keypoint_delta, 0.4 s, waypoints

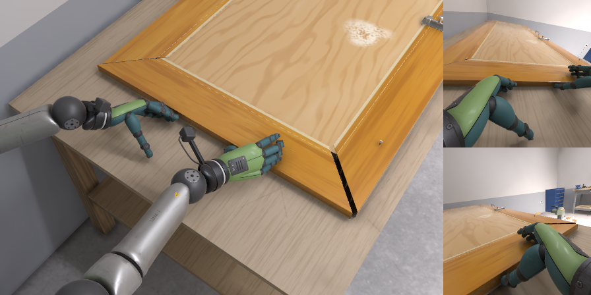R 67 915 667, 23 61 76, 94 -35 -1, 96, tips 15 -10 123, 21 106 124, 4 106 125, -12 103 122, -28 101 104. L -151 922 703, 66 70 -29, -44 5 -90, 96, tips 15 12 123, 21 -106 124, 4 -106 125, -13 -107 122, -28 -104 102. Camera 952, -1 81 58, 100 1 0

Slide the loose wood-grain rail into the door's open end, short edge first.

R507507505494497502497504502t501503501r497494501l498504497 L506500506m500500500
